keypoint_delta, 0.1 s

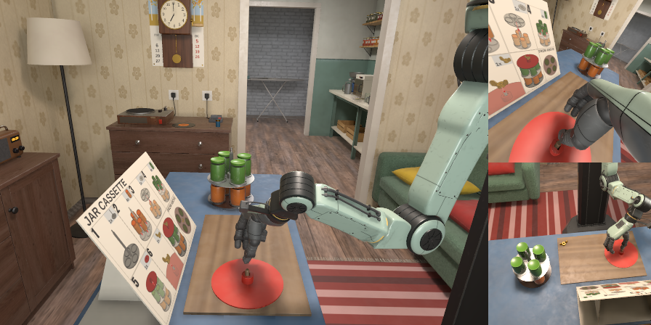R 14 484 693, -25 97 -4, -20 -1 98, 39, tips 19 27 149, 31 85 150, 8 86 150, -13 48 80. Base. Camera 563, 1 33 94, 100 -2 0

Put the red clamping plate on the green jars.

R508508469500500501502502492t500499500i500499500m500499500r500500500 B500500500
